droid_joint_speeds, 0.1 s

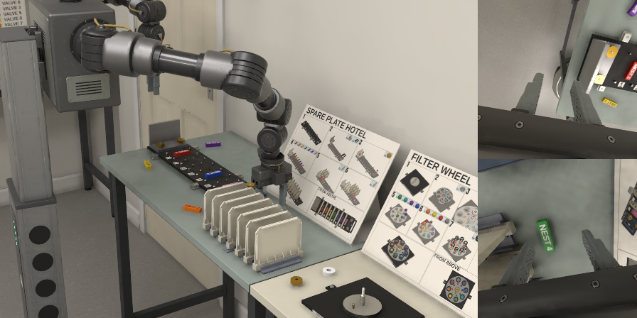R joints 85 41 -124 89 -53 -3 -141, 507 -369 45, 0 0 -100, 99 14 0, 68. L joints 103 61 -117 126 -74 -4 -20, 395 391 197, 0 0 -100, 13 -99 0, 40. Torso joints 881. Base. Camera -341 -2093 947, 37 85 -37, 92 -40 0

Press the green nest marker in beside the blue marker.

[-0.16, -0.06, -0.01, -0.16, 0.13, -0.02, -0.07, 0.38, 0.00, 0.00, 0.00, 0.02, 0.00, -0.01, 0.02, 0.64, 0.000, 0.000, 0.000, 0.00]
